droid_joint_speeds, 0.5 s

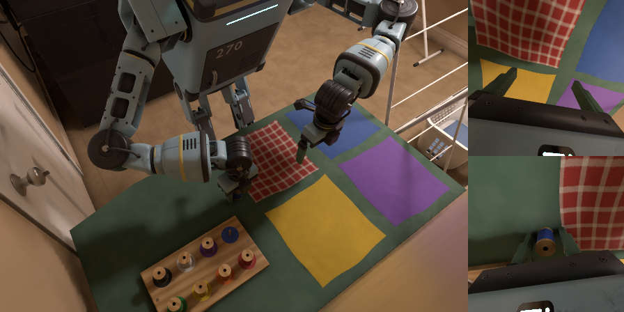R joints 68 48 -69 115 61 -89 59, 405 -225 813, 0 1 -100, -3 100 1, 51. L joints 112 13 -102 93 90 -79 79, 465 11 923, 0 0 -100, 0 100 0, 110. Torso joints 455. Base. Camera 771 -491 1645, -48 33 -81, 57 82 0

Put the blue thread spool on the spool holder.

[0.00, 0.00, 0.00, 0.00, -0.01, 0.00, 0.00, 0.61, 0.00, 0.00, 0.00, 0.00, 0.00, 0.00, 0.00, 0.00, 0.000, 0.000, 0.000, 0.000]
